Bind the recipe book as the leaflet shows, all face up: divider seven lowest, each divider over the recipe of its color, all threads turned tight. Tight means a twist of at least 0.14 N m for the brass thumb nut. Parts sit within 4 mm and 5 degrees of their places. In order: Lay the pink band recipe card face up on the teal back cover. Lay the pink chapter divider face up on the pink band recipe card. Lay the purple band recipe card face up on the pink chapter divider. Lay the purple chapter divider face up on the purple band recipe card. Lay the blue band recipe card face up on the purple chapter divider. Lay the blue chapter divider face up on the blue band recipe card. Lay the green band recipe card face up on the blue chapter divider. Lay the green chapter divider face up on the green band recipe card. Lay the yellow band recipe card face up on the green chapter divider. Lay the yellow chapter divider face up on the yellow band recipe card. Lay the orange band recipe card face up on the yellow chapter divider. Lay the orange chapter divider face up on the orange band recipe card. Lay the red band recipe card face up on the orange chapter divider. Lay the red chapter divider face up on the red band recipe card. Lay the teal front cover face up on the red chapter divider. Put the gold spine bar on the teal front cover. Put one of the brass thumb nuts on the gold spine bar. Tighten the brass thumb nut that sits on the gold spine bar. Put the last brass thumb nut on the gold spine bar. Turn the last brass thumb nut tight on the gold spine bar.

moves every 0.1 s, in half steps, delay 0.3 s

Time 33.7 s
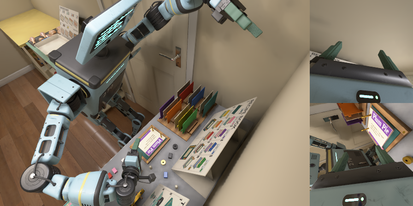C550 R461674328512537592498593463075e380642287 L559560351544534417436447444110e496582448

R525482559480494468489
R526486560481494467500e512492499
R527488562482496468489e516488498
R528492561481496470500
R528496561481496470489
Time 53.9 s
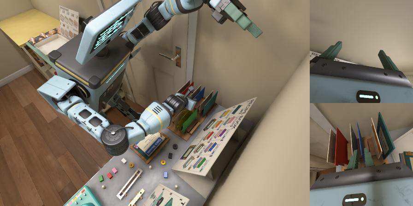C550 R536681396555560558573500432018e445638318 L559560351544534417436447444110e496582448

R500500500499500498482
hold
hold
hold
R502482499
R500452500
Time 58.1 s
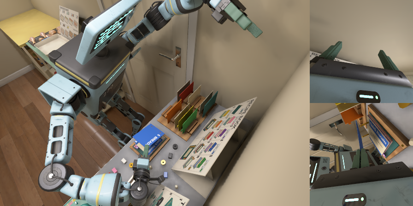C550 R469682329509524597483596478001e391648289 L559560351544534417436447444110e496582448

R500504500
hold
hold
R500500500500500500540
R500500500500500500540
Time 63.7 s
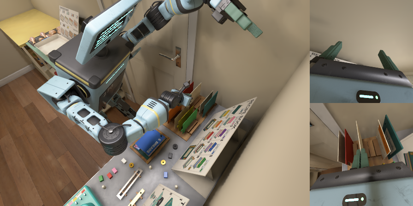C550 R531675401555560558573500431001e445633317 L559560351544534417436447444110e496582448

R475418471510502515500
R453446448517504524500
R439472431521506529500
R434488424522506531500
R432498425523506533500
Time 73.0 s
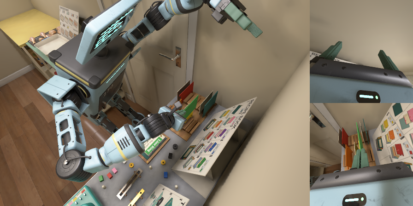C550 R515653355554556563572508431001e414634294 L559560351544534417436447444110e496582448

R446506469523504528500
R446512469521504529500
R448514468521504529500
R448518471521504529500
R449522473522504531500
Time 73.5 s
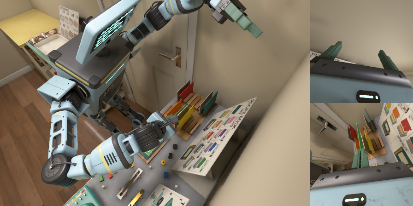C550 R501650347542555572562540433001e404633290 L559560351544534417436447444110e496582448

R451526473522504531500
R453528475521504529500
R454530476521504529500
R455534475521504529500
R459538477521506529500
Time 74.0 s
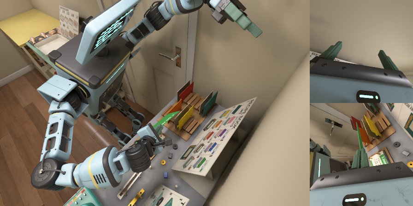C550 R487655339530550581543568442001e394637288 L559560351544534417436447444110e496582448

R462542481521506529500
R466544483523504528500
R470544485523504528500
R476544487521504529500e497514502
R481544491521504529500e504512502
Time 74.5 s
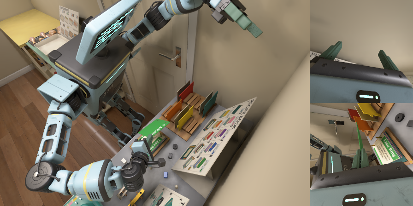C550 R475665332522540589519588456001e386641287 L559560351544534417436447444110e496582448

R489542495521504529500
R493538497520504528500
R497532500514502520500
R498524501507500510500
R498512501
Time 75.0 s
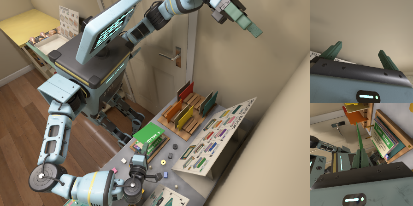C550 R469677329516527595492596475001e386645288 L559560351544534417436447444110e496582448

hold
R500500500
hold
R502502499500502500500
R502506499498502501500
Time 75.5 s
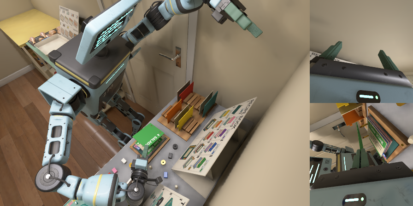C550 R469682329515522596482597481001e388648289 L559560351544534417436447444110e496582448

R502510499497502502500
R501516502
R501518502497500502500
R500512500
R500502500498500501500
R500500500
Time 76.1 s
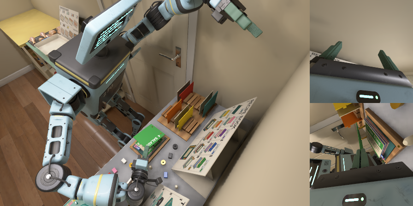C550 R469685329516523596481596480001e388649289 L559560351544534417436447444110e496582448

hold
R500500500500500500540
R500500500500500500540
R500500500500500500540
R500500500500500500540
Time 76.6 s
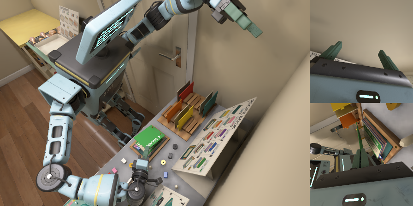C550 R469686329516525596480596478001e388649289 L559560351544534417436447444110e496582448

R500500500500500500530
hold
hold
hold
R497500500500500500520
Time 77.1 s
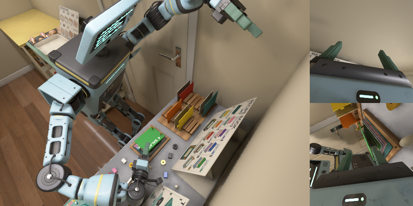C550 R469686329516525596480596478062e388649289 L559560351544534417436447444110e496582448

R487500492
R476500483
R461498473
R456490472499500498492
R476462497491498487500
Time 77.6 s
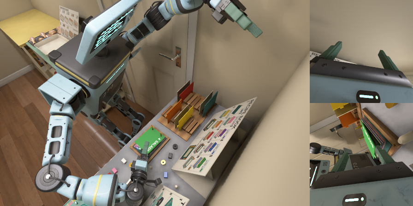C550 R467686328516525596480596478082e387649289 L559560351544534417436447444110e496582448

R506436530483496476489
R528436556479494471500
R538448571481494470491
R546462578480494468500e525482497
R548470581480496468492e533486498
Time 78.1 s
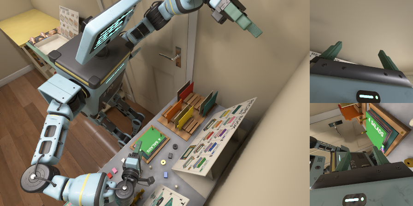C550 R463676329517531593492595470066e378644287 L559560351544534417436447444110e496582448

R549476583479496471500
R550480584479496471492
R552484583480496468500
R552486583480496468492
R553488585478496469500
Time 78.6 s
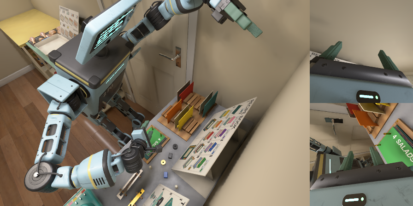C550 R475667351523543587521585452043e385641287 L559560351544534417436447444110e496582448

R553492585478496469492e575482515
R553496585481494470500e577476519
R555500584481496470493e579478525
R555502584478496469500e581476531
R555504584478496469500e584466539
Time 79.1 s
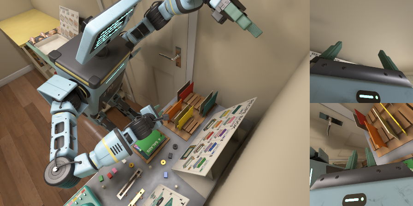C550 R489664374533551579546564439025e403639290 L559560351544534417436447444110e496582448

R556510583478496469500
R555514581479496471500
R554520579479496471500
R552528573478496469500
R546538561480496468500
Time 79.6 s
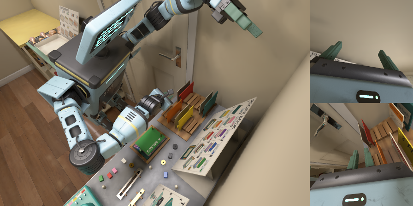C550 R504665397545554571564535432018e426631300 L559560351544534417436447444110e496582448

R537548545481498470500
R525552524486500480500
R511548509493500490500e509544516
R506538501e502526506
R502526499499502498500
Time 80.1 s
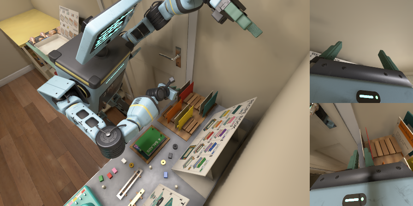C550 R515674415557552563573503432018e443634314 L559560351544534417436447444110e496582448

hold
hold
hold
hold
R502502499
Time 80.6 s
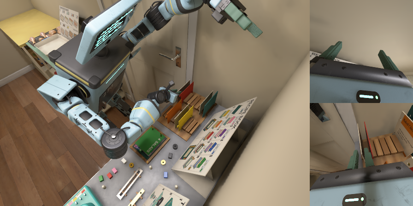C550 R516681415559552562573500431018e444642316 L559560351544534417436447444110e496582448

R503502498500500500482
hold
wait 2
R500494500
R500470500
R499440498
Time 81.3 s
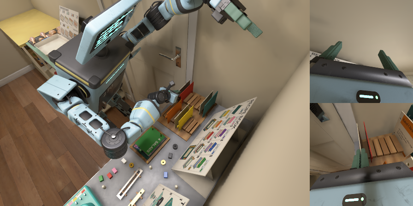C550 R517682415559552562573500431002e444642316 L559560351544534417436447444110e496582448

R499416498e502426496
R500402500
R498398497500500503500
R492406489503500508500
R476430466512502516500
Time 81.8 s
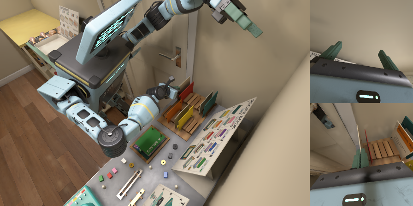C550 R517670414559552562572500431001e444633315 L559560351544534417436447444110e496582448

R460454440519504523500e444478449
R453474423523504528500e432502438
R451488417523504528500
R451500417521504529500
R451504417522504531500
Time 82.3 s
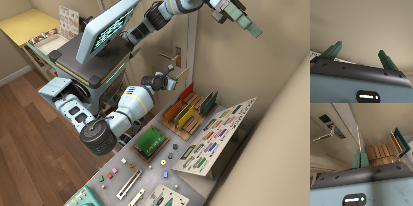C550 R512649407554554565570513430001e436617309 L559560351544534417436447444110e496582448

R452508416522504531500
R452512416522504531500
R454514418522504531500
R455518416521506529500
R455522416521506529500e433524482
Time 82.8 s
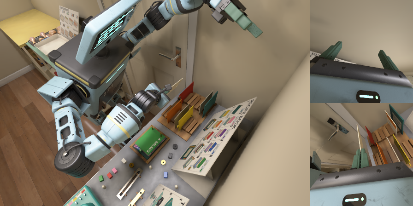C550 R498647385542553574559545434001e417627295 L559560351544534417436447444110e496582448

R455526416522504531500e435520485
R456528418522504531500
R458532420522504531500
R459536421521504529500
R460540423521504529500
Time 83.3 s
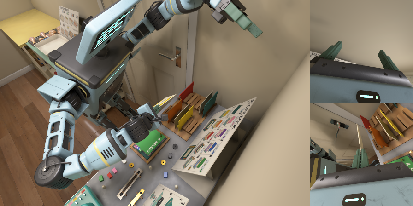C550 R486652362532547582540572443001e398635288 L559560351544534417436447444110e496582448

R462544426521504529500
R464550432522504531500
R471558442522506531500
R476562453521506529500
R484564467521504529500e510518503
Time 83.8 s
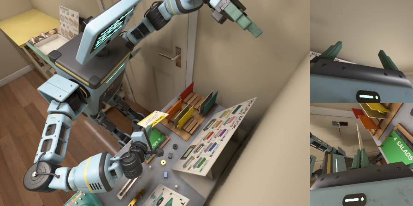C550 R475662341524537590515590459001e385640287 L559560351544534417436447444110e496582448

R492560481520504528500
R498548494514502520500
R500534500507500510500
R500516500
hold
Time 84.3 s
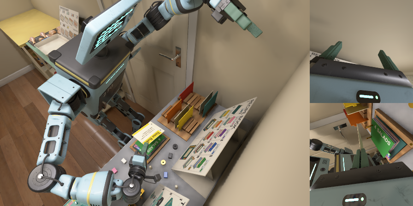C550 R469678329519524595487597478001e385646288 L559560351544534417436447444110e496582448

hold
hold
R500506500498502501500
R500512500498502504500
R500516500498502504500
R501516502497500502500
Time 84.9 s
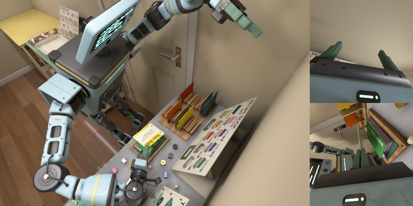C550 R469682329518522596483597481001e386648288 L559560351544534417436447444110e496582448

R500512500497500502500
R500504500
hold
hold
R500500500500500500540
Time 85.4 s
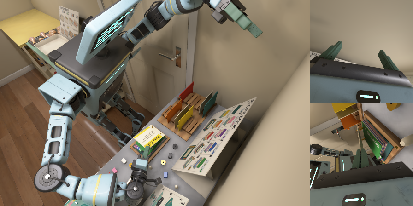C550 R469686329519525595480596479001e387648289 L559560351544534417436447444110e496582448

R500500500500500500540
R500500500500500500540
R500500500500500500540
hold
hold
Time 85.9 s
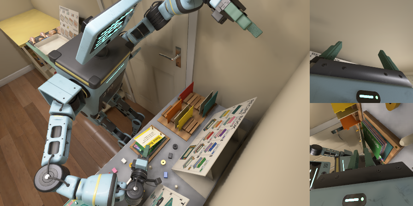C550 R469686329519525595480596479025e386648289 L559560351544534417436447444110e496582448

R499500498500500500519
R489500491
R474500481
R460498475
R455492471499500498493
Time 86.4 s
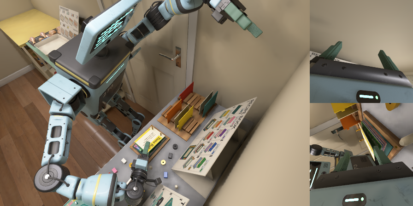C550 R469686329519525595480596479077e386648289 L559560351544534417436447444110e496582448

R473470483491496487500
R496450501483494476490
R519446516479494471500
R529452524479494471493
R538460529479494471500
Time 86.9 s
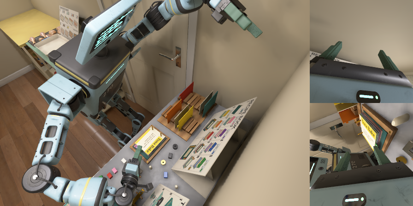C550 R461681324519528594487596474064e378645288 L559560350544534417436447444110e496582448

R545468532478494469492
R549474534478494469500e530488498
R550478536479494471492
R551484537477494472500
R552488539477494472493
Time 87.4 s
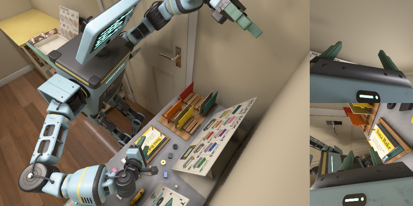C550 R470670331524541588515588455047e380641287 L559560351544534417436447444110e496582448

R552490539478494469500
R554492538478494469492
R554496538478494469500
R554500538479494471494
R554504538479496471500e542494507
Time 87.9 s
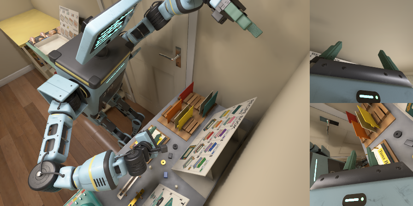C550 R484666341532551580541569440026e389640287 L559560351544534417436447444110e496582448

R555506539479496471500
R554508538478494469500
R554514538478494469500
R550520536479494471500
R545526532479494471500
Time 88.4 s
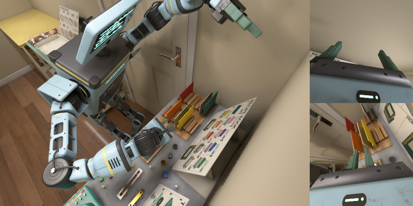C550 R499667352542556571560542432018e401639289 L559560351544534417436447444110e496582448

R537530525478494469500
R527534517480496472500
R514540510486498480500
R507542503493498490500
R503534500
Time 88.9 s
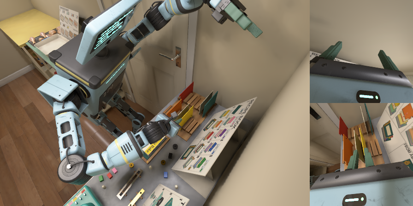C550 R511674361554556563572508431018e411642293 L559560351544534417436447444110e495582448

R500522500
R500510500
hold
hold
hold
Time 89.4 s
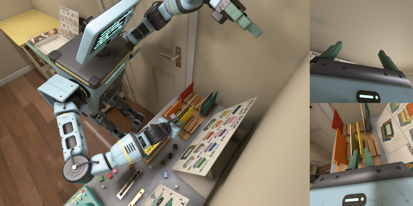C550 R513682361557555561573500432018e412647294 L559560351544534417436447444110e496582448

R498500501500500500482
hold
hold
hold
R500484500
R500456500e498470494
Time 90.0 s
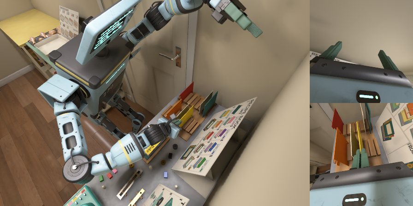C550 R513682362557555561573500432002e412647294 L559560351544534417436447444110e496582448

R500426500
R500408500
R499404498501500502500
R497408495503500505500
R486424488508502511500
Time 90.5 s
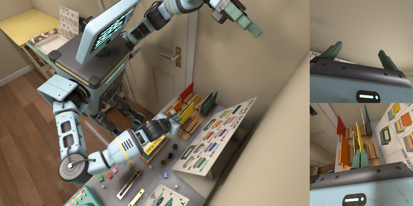C550 R513671361557555561573500431001e412641293 L559560351544534417436447444110e496582448

R471448476515504521500
R459470470521504527500
R454484466523504528500
R452494463521504529500
R452502463521504529500
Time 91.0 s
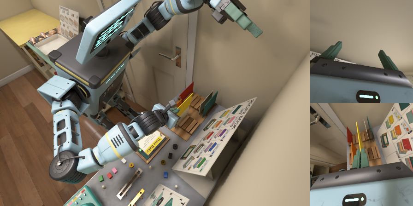C550 R508651358552556564570515431001e411633292 L559560351544534417436447444110e496582448

R450508464522504531500
R451514466521504529500e461500491
R453518465521506529500e463504492
R454520466521506529500e464510494
R454524466521504529500
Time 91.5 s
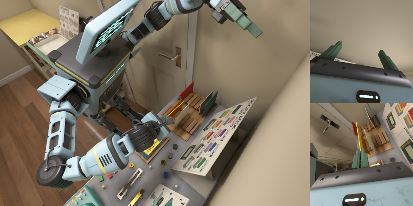C550 R495651348539555574559547434001e401634289 L559560351544534417436447444110e496582448

R455526468521504529500
R458530471521504529500
R460534472523504528500
R461538473524504530500
R464540474521504529500
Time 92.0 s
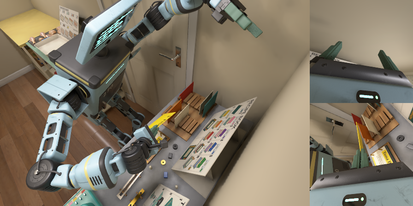C550 R482657339529549582539573443001e391636287 L559560351544534417436447444110e496582448

R468542476521504529500
R473542480521504529500
R477544485521504529500
R482544488521504529500
R487542492521504529500
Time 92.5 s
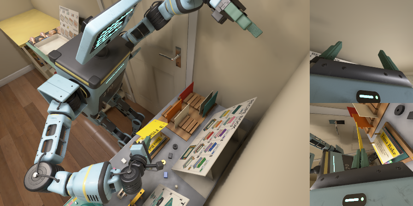C550 R473668332521537590514590460001e385641287 L559560351544534417436447444110e496582448

R492540496521504529500
R494534499516504523500e510512503
R497526500509502513500
R500518500505502507500
hold
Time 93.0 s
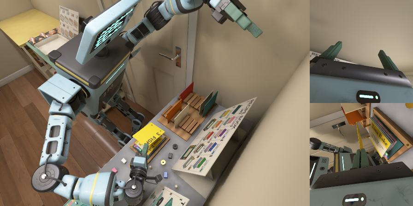C550 R469679329516524596487597478001e386647288 L559560351544534417436447444110e496582448

hold
hold
hold
R500506500498500501500
R500512500497500502500
R500514500497500502500
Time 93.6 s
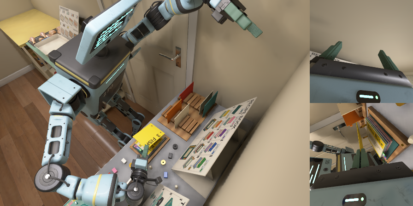C550 R469682329516522596482597481001e387648288 L559560351544534417436447444110e496582448

R502514499497500502500
R500510500497500502500
R500504500
hold
hold
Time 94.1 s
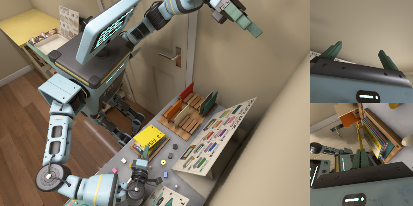C550 R469685329515524596480596479001e388648289 L559560351544534417436447444110e496582448

R500500500500500500540
R500500500500500500540
R500500500500500500540
R500500500500500500528
hold
hold
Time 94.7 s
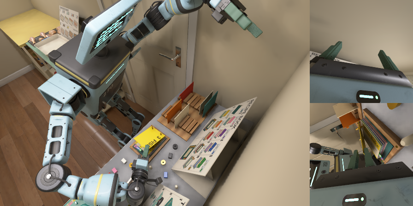C550 R469686329516525596480596478025e388648289 L559560351544534417436447444110e496582448

R494500495500500500520
R484500487
R468498479
R455498471
R467480482495498493493
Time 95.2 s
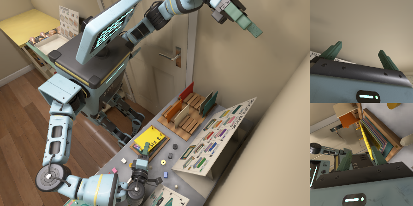C550 R468686329515525596480596478067e387648289 L559560351544534417436447444110e496582448

R501448504487496482500
R534432527480494472488
R556440544478494469500
R569456552478494469493e543484499
R575468554481496470500e554486501
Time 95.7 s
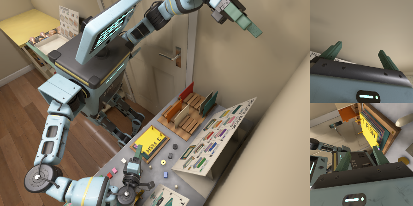C550 R462680325516528595487596474066e380645288 L559560350544534417436447444110e496582448

R577474556481496470493
R578478558480496468500
R581482558480496468493
R579486559478496469500
R581488558478496469492
